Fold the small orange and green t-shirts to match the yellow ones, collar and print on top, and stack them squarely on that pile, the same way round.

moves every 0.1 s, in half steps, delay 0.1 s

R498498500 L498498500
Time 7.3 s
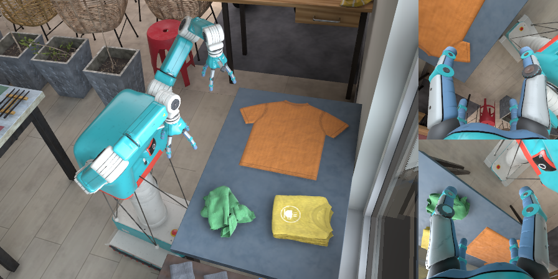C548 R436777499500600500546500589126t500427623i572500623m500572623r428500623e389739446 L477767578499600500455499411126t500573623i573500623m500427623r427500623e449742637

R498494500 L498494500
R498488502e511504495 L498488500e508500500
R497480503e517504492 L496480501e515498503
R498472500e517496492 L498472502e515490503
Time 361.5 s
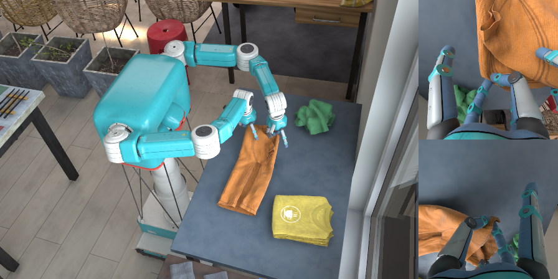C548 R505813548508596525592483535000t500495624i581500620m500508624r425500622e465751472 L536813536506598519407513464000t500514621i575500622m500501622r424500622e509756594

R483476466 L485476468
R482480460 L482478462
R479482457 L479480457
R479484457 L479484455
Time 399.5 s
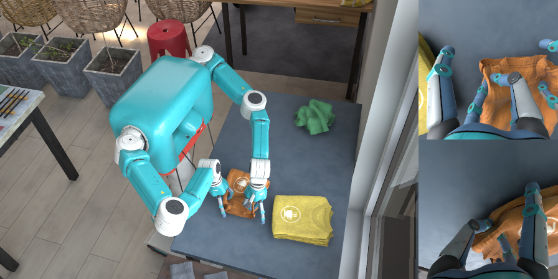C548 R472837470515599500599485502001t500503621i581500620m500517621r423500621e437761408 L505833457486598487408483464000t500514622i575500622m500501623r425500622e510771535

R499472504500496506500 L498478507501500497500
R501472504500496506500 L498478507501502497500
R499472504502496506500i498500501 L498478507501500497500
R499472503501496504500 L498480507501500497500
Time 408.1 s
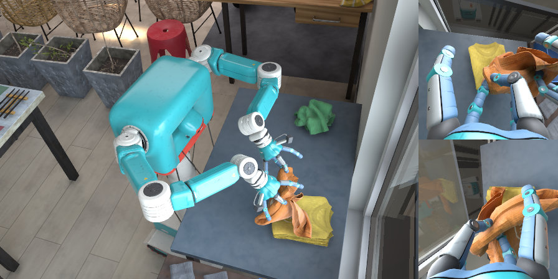C548 R528786428559579483472540587000t500502621i575500622m500516621r425500622e431736406 L534785464551578464534444424000t500513621i575500622m500501623r425500622e528751551

R499494517 L499494517503500501500
R500494519501500504500 L500494519503498501500
R498494524 L500494523505498502500
R499492528503500503500 L499494528505500502500
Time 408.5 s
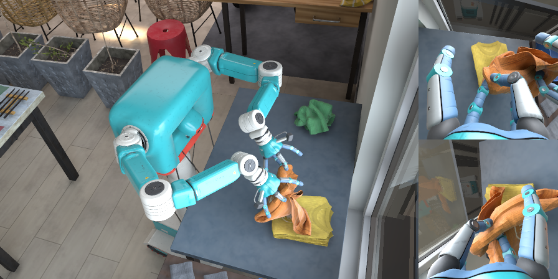C548 R528785431558580484471539587000t500502621i575500622m500516621r425500622e433736407 L534785467550580466535446423000t500513621i575500622m500501623r425500622e529750553

R499492534504500505500e517488513 L500492532505500502500
R500490536502498506500 L502492535506498504500
R498492539502498506500 L501492540508498504500
R500494542503500508500 L500492542508498504500
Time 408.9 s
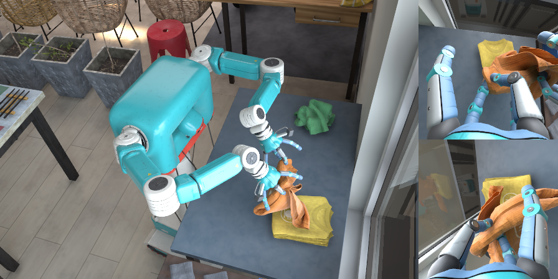C548 R528784438555582486469536588000t500502621i575500622m500516621r425500622e436734410 L535784474548582470536450421000t500513621i575500622m500501623r425500622e531749557

R501492546503500508500 L501492546508498506500
R500492551504498507500 L502494550510498505500
R499494553505498509500 L501494552510498505500
R499494553503500509500 L499494553510498505500
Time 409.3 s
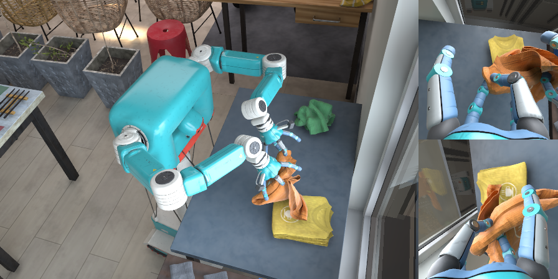C548 R528784448551585489467532589000t500502621i575500622m500516621r425500622e441733414 L535783483546586476539456419000t500513621i575500622m500501623r425500622e534748563

R500494557503500508500 L502496554510498505500
R500494557504498507500 L502496556510498505500
R500496555505498509500e516500516 L502496556509498508500e512488542
R502496556503500509500e531490536 L502496556507498508500e512478549
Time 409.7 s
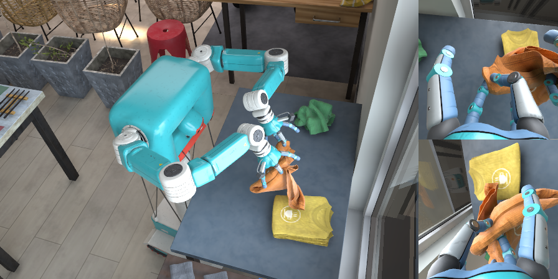C548 R528783459545589491464527589000t500502621i575500622m500516621r425500622e448732419 L535783495542589482541464417000t500513621i575500622m500501623r425500622e537748571

R504496562501500510500 L504498560507500508500e512486555
R504498566501500510500 L506500566506500511500e512496559
R504502568502500512500 L507500570504500511500
R505502570502500512500 L507500570504500511500
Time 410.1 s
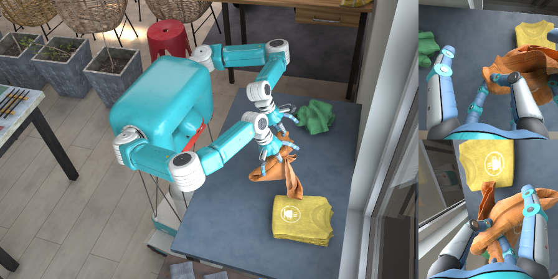C548 R529783472539592493462522590000t500502621i575500622m500516621r425500622e455730428 L536783508536592487544470415000t500513621i575500622m500501623r425500622e540745582

R504502568501500510500 L506502568505500509500
R504502562501500510500 L504504562505500509500
R501504552503500509500 L501504552504500511500
R498506543503498509500 L498506543504500511500
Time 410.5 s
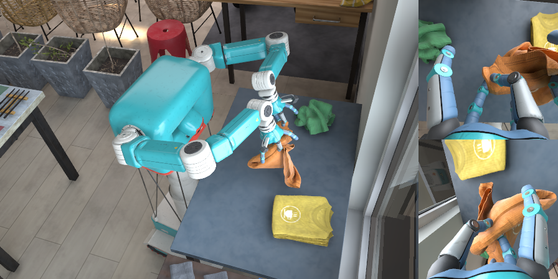C548 R530784486531595494461518590000t500502621i575500622m500516621r425500622e463731439 L538784522530595489546476414000t500513621i575500622m500501623r425500622e541746596

R491508529501498510500 L493508528505500509500
R486510513501500510500 L487510513505500509500
R482518496501500510500 L482518496503498509500
R478528480501500510500 L476528481503498509500
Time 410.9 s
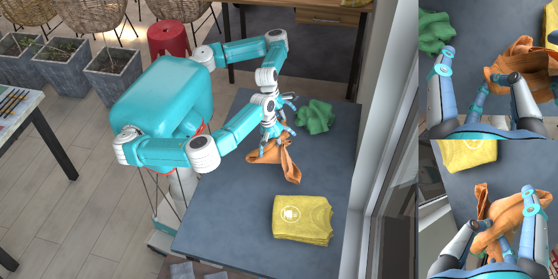C548 R529787493524597496459514590000t500502621i575500622m500516621r425500622e466732444 L536787529522597492547482414000t500513621i575500622m500500623r425500622e541747602

R474538467501500510500 L473536469503500509500
R470542462503500509500e485516463 L469540464503500509500
R471540464503500508500e486518465 L469540464503500508500
R472534467501500508500e484520465 L469536466503500508500
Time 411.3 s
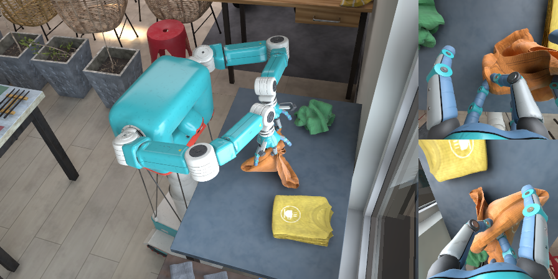C548 R524795487516599497458509591000t500502621i575500622m500516621r425500622e464736438 L531795523515599495549488414000t500513621i575500622m500500623r425500622e541752595

R472532467500500506500e485516469 L472532467502500506500
R471530465500500506500 L472530467501500504500
R469530466 L470530468501500504500
R470530468501500504500 L470530468502500506500
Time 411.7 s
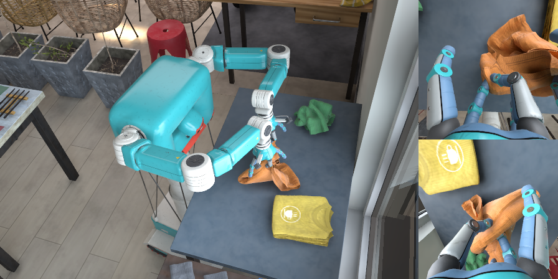C548 R518803480511599498458507591000t500502621i575500622m500516621r425500622e460740431 L525803516511599497549492413000t500513621i575500622m500500623r425500622e541757586

R472530467502500506500 L470530468
R472528467 L470528468501500504500
R472528467499500504500 L470528468501500504500
R471530465500500506500 L470530468501500504500
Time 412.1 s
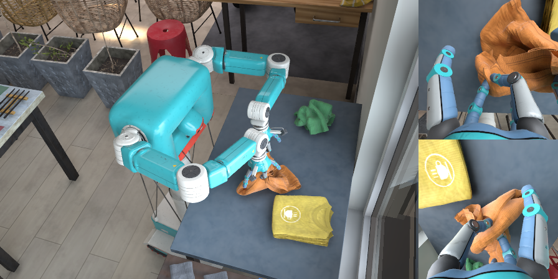C548 R512810472508600499458504591000t500503621i575500622m500516621r425500622e456743425 L519810508507600498550495413000t500513621i575500622m500500623r425500622e539761577

R472532467 L470532468499500504500
R473532469501500504500 L471532470499500504500
R473532471501500504500 L473532471501500504500
R474532473 L474530473501500504500
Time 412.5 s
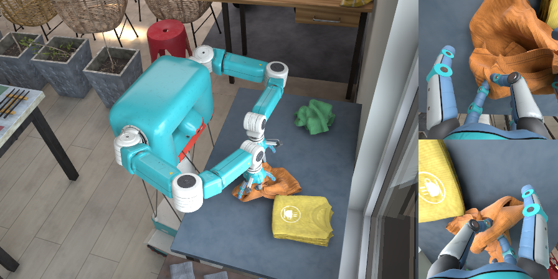C548 R506817465505600499458503591000t500503621i575500622m500516621r425500622e451747419 L513817501504600499550497413000t500513621i575500622m500500623r425500622e536766569

R478530474499500503500e484508484 L476530474
R479528475 L478528478501500502500
R480522479501500502500 L480524479501500502500
R481522481501500504500 L483520481
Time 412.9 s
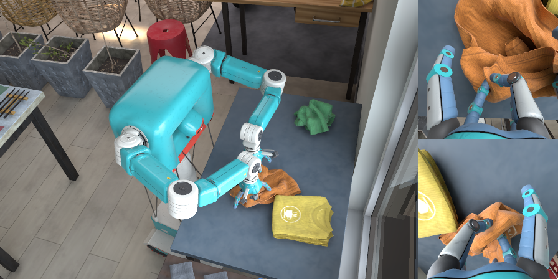C548 R501824459503600499458502591000t500503621i575500622m500516621r425500622e447750415 L508824496502600500550499413000t500513621i575500622m500500623r425500622e533771563

R483520482 L483520482501500502500
R487518486 L485518486
R487514487 L487514487
R490512489501500502500 L489512491498500501500
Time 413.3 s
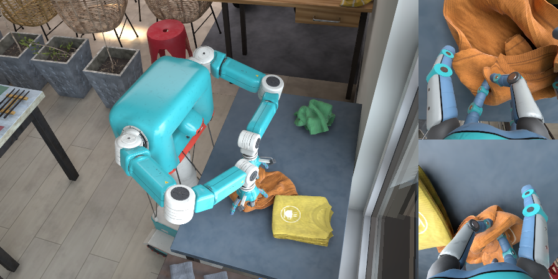C548 R498829456501600500458501591000t500503621i575500622m500516621r425500622e444753413 L505829492501600500550500413000t500513621i575500622m500500623r425500622e530773558

R491510492 L491510492499500503500
R494508494 L494506494
L495502498
hold
